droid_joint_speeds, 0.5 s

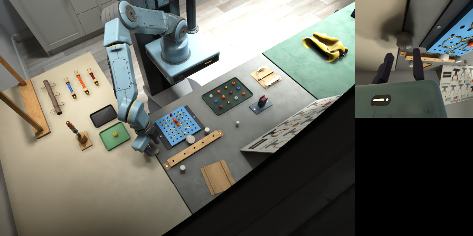R joints 66 46 37 87 -25 55 -79, 528 -369 51, 29 16 -94, -51 86 -1, 45. Torso joints 403. Camera 955 -460 900, -48 22 -85, 52 85 -7

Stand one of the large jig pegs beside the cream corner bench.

[-0.02, 0.08, -0.03, 0.05, 0.01, -0.15, 0.04, 0.38, 0.000]
